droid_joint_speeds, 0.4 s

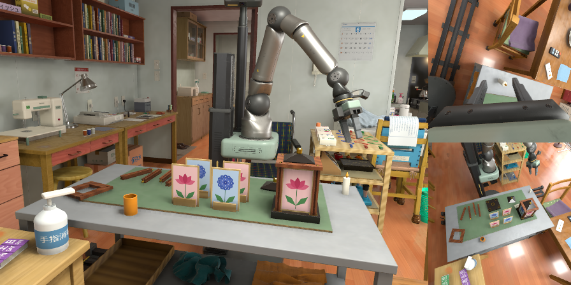R joints 55 14 19 123 -21 21 -46, 420 -314 186, 29 -28 -91, 38 -84 38, 56. Torso joints 446. Base. Camera 210 -1552 395, -23 95 -20, 97 24 2

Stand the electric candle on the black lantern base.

[-0.08, 0.03, -0.21, 0.20, 0.16, -0.48, 0.48, 0.49, 0.000, 0.000, 0.000, 0.000]
